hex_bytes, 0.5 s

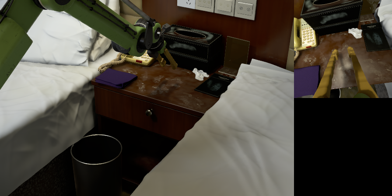R 82 821 1714, 32 76 56, 87 0 -50, 33. Camera 1463, 0 49 87, 100 0 0

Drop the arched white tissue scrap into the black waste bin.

A54B36AF076F8888B3A85
